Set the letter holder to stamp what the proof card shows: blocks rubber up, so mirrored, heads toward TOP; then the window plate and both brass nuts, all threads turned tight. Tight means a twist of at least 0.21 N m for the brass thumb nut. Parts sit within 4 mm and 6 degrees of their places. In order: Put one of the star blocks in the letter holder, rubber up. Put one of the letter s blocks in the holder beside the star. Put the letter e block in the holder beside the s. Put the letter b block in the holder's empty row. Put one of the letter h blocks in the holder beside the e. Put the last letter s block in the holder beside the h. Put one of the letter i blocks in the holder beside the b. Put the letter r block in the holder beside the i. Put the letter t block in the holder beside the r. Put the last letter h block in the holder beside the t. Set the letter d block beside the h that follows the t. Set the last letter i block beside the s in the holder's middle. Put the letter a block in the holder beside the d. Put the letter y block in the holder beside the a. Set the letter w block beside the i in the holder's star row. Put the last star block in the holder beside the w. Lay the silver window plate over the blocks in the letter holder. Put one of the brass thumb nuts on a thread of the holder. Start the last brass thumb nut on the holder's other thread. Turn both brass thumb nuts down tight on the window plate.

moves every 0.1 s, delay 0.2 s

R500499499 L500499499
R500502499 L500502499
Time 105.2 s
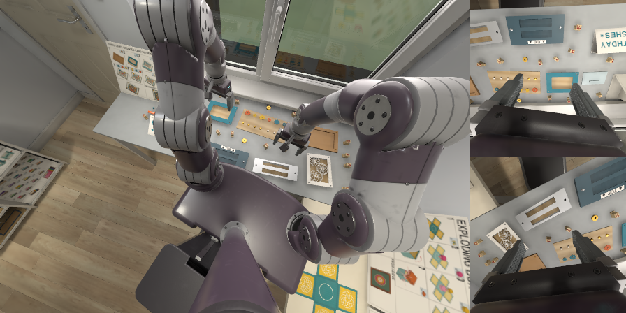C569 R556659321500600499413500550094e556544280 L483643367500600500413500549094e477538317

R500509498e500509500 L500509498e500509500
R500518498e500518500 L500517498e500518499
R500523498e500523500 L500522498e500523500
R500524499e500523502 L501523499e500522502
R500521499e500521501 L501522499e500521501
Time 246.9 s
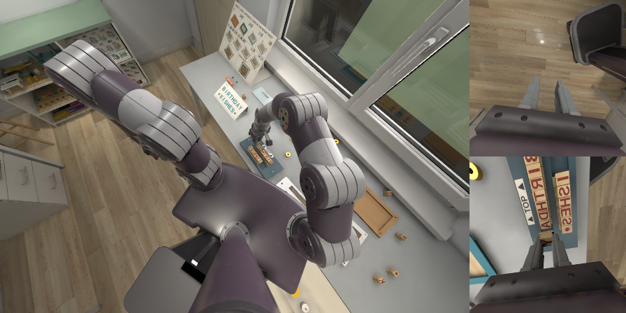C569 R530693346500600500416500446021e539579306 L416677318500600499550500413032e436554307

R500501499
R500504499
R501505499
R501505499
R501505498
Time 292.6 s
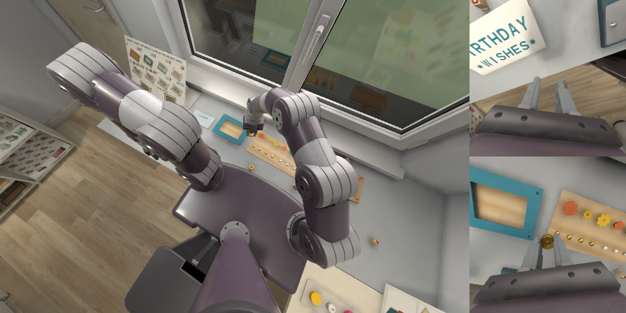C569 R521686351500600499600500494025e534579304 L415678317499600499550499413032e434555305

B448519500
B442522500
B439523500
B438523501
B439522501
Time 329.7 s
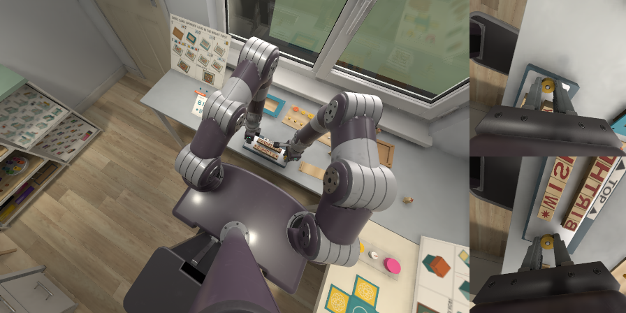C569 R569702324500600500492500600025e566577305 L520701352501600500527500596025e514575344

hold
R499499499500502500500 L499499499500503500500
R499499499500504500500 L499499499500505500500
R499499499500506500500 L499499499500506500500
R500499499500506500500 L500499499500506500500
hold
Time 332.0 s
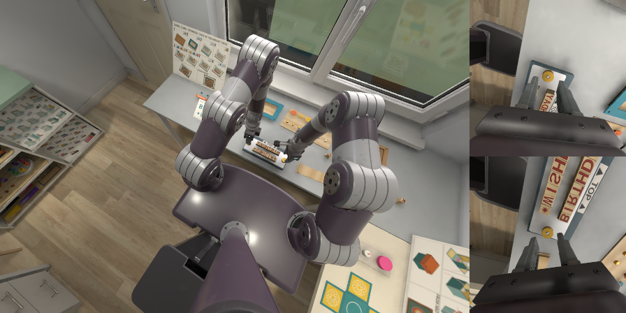C569 R569700324500600500499500600038e566577304 L520699352501600499535500594038e514574344

R500477499e500479500 L500477499e500479500
R500478499e500479500 L500478499e500479500
R500478499e500479500 L500478499e500479500
R499478499e500479501 L499479499e500480500
R499478499e500479501 L499479499e500480500
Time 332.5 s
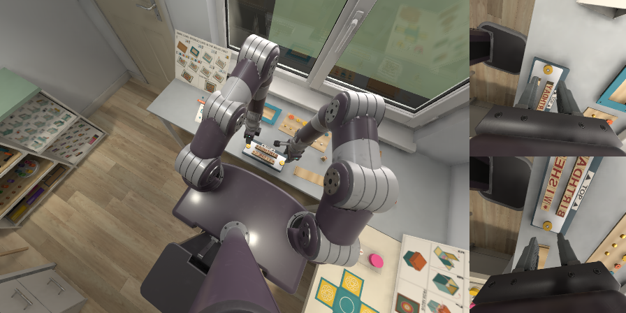C569 R569700324500600499499501600038e566577304 L520699352501600499535500594038e514574343

R500479499e500480500 L500479499e500480500
R500481499e501482501 L500481499e501482501
R500487499e501487503 L500487498e502487502
R500494499 L499494498
L499498499
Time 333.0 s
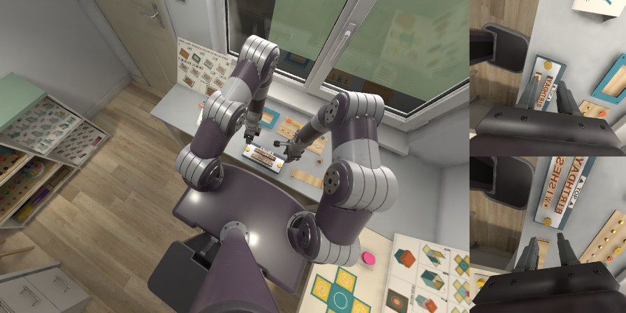C569 R569701324500600499499501600038e566577304 L520700352500600499535500594038e514575344

hold
L500498499
hold
R500499499500500500540 L500499498500500500540
R500499499500500500540 L500499498500500500540
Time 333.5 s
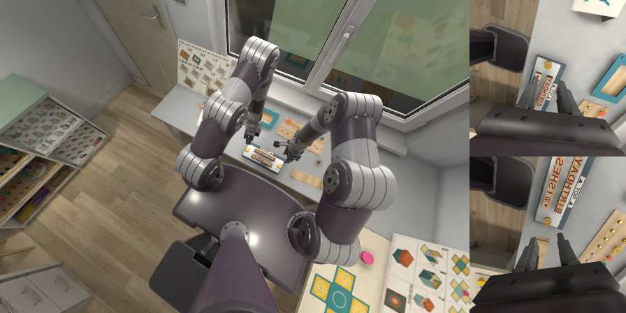C569 R569701324500600499499501600038e566577305 L520701352500600499535500594038e514574344

R500499499500500500540 L499499499500500500538
R500499499500500500515 L499499499
hold
hold
hold
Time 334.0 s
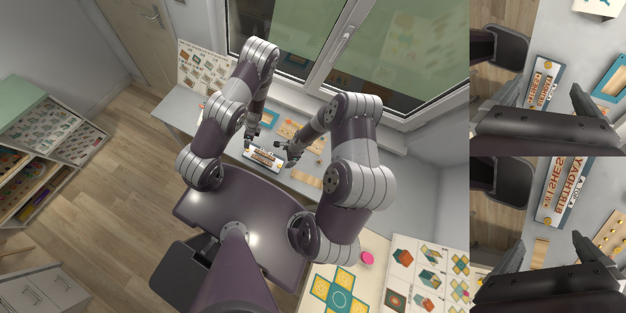C569 R569701324500600499499501600093e566577305 L520701352500600499535501594094e514574344

hold
hold
R499499499
hold
hold
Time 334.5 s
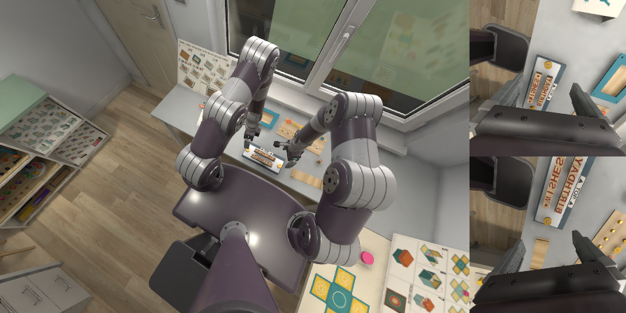C569 R569701324500600499499501600093e566577305 L520701352500600499535501594094e514574344

R500499499
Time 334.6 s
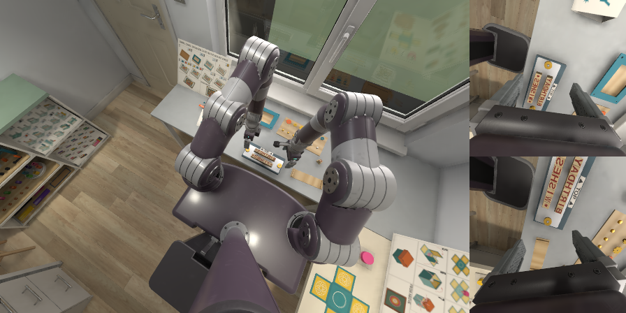C569 R569701324500600499499501600093e566577305 L520701352500600499535501594094e514574344

done
